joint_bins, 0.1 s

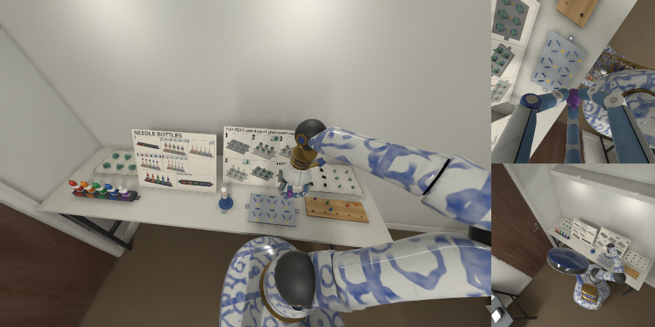R joints -68 -44 -58 131 -37 79 -135, 304 -88 1014, 0 0 -100, -95 31 0, 17, tips 0 -15 146, 14 8 146, -15 9 147. Torso joints 483. Base. Camera 18 132 1508, 67 -14 -73, -20 -98 0

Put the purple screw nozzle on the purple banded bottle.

128 128 128 128 128 128 128 3 128 128 128 128 128 128 128 128 128 128 132 143 128
